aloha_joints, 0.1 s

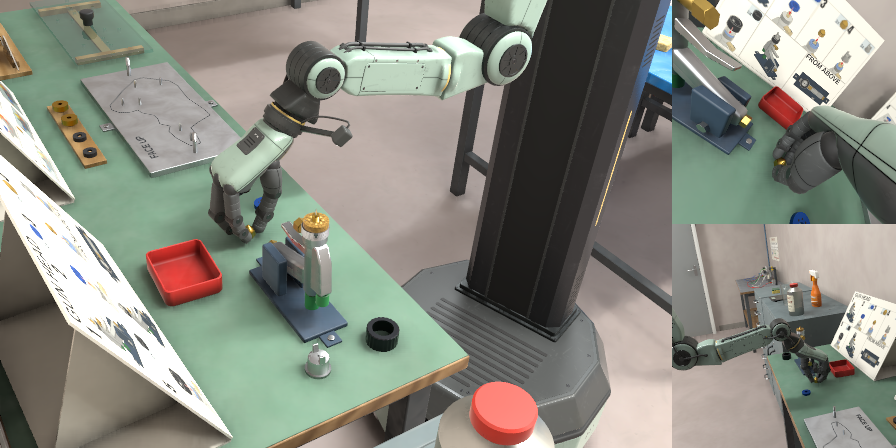R joints 21 10 91 1 -64 -2, 621 -182 22, -1 0 -100, 95 -33 -1, 9, tips 19 41 148, 32 68 150, 8 70 150, -14 52 67. Torso joints 684. Base. Camera 1302 503 747, -64 -48 -60, -63 77 5
[0.364, 0.172, 1.591, 0.019, -1.123, -0.034, 0.08, 0.019, 0.041, 0.148, 0.032, 0.068, 0.150, 0.008, 0.070, 0.150, -0.014, 0.052, 0.067, 0.684, 0.000, 0.000, 0.000]

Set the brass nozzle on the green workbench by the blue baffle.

[0.363, 0.170, 1.583, 0.019, -1.110, -0.036, 0.00, 0.021, 0.051, 0.145, 0.029, 0.060, 0.147, 0.008, 0.067, 0.148, -0.014, 0.052, 0.067, 0.684, 0.000, 0.000, 0.000]
